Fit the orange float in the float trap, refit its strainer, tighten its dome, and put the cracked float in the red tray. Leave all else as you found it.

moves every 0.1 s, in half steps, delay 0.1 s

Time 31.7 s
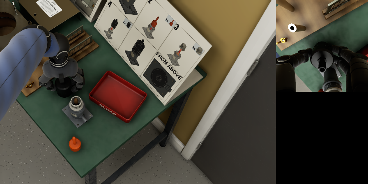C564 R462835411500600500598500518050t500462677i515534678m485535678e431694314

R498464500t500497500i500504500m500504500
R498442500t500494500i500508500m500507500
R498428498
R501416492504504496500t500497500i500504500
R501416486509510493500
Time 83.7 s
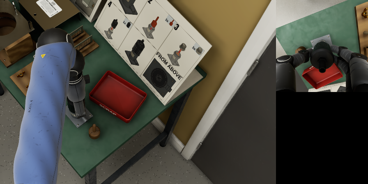C564 R474820389500600500485500599045t500465676i515532678m485533678e463720283

R500500506500600498500
R500498506500598498500e501516510
R500498504500598500500e499508508
R500500504500598500500e497502510
R500500502500598500500e500506506
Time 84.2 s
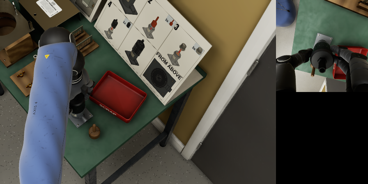C564 R474820390500600500569500572045t500465676i515532677m485533678e464723283

R500498502500594498500e500506506
R500498502500566500500
R500498502500528500500
hold
hold
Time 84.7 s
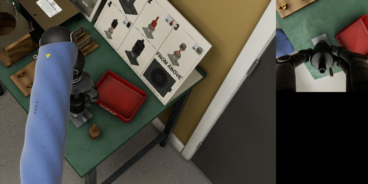C564 R474820390500600500597500526045t500465676i515530677m485535678e464723283

Rt500515496i500491498m500487497e496490504
R500496498t500502500i500498500m500498500
Rt500499500i500501500m500501500e496490504
R500498498500502500500t500498500i500502500m500502500
R498496498500490500500t500497500i500503500m500503500e494486504
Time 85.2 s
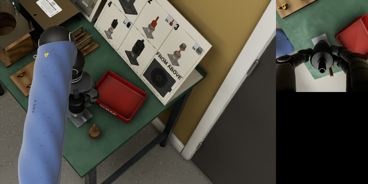C564 R475820390500600500597500526048t500463677i515532678m485536678e463721283

R498494500500476500500t500495500i500508500m500506500e494488504
R498488502500458500500t500492500i500511500m500507500
R498484502500442500500t500494500m500505500
R498478502500426500500t500497500i500504500
R496476502500414500500
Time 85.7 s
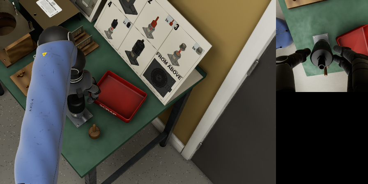C564 R475817390500600500582500557066t500454677i515543678m485543678e461715283

R496474502500408500500t500501500
R498474502500406500500e481460507
R498474502500406500500e479458507
R496472502500408500500e477458506
R498474500500408500500e477462508
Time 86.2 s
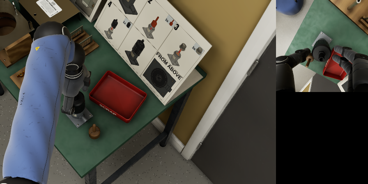C564 R475811390500600500511500599066t500455677i515544678m485543678e456704284

R498474500500406500500e477460508
R498472502500402500500e475458508
R498470502500398500500e471456510
R498472500500396500500e469456510
R498472500500396500500e467456508
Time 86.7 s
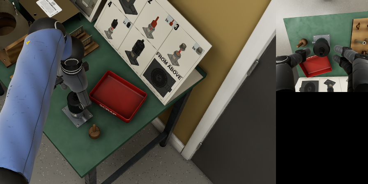C564 R475805390500600500429500570066t500455677i515544678m485543678e449691285

R498472500502394498500e467454508
R498472500502392498500e466452504
R498472496502392496500e466452500
R500474494502392494500e466452494
R501478490505392488500e469450480
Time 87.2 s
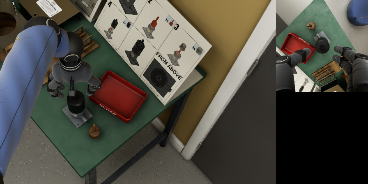C564 R475798389502600501402502480066t500455677i515544678m485543678e439677284

R503480484507392482500e474448464
R506488474510396473500e480448444
R510492467513398465500e483448429
R511496465511400459500e481448428
R511498463509402453500e476452436
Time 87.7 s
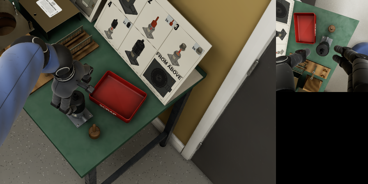C564 R478795384517597517464522409066t500455677i515543678m485543678e432662270

R511502465502406446500
R511506465496410440500
R511516465491414435500
R511528465487418435500e484486499
R510542467483428435500e490498521
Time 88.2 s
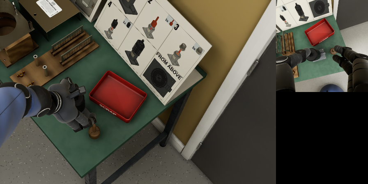C564 R482797375541582539554513417066t500455677i515543678m485543678e424652263

R508556471481436434500e516522527
R506566474480446440500e551548512
R506566478483462453500e570564501
R505552486490478469500e562556498
R500526496495490486500e534532500
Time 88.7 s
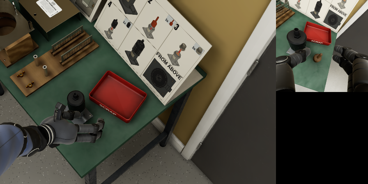C564 R485811368555566551582468452066t500455677i515543678m485543678e431659266

hold
R494496502
hold
R502504502t500508500i500493500m500492500e519516493
R507518509t500512500i500488500m500488500e543540481
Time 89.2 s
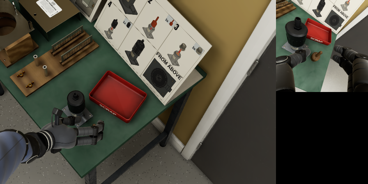C564 R485814368557563552582462456065t500455677i515543678m485543678e435663266

R511530513t500512500i500488500m500488500e564560472
R513534513t500513500i500488500m500488500e568568471
R511530513t500513500i500488500m500488500e560564474
R505522510t500501500i500497500m500497500e546552479
R501510508t500506498i500495499m500494499e529536486
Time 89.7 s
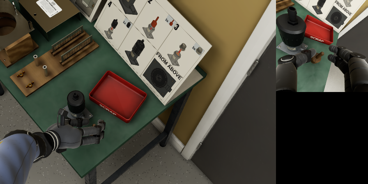C564 R489822370557564552582462456027t500475677i515525678m485525678e449678260

R500502504t500503500i500498500m500497500e515518491
Ri500496500m500495500e508510497
Rt500499500i500500501m500499500
Rt500508497i500494498m500493498
Rt500505500i500495500m500495500
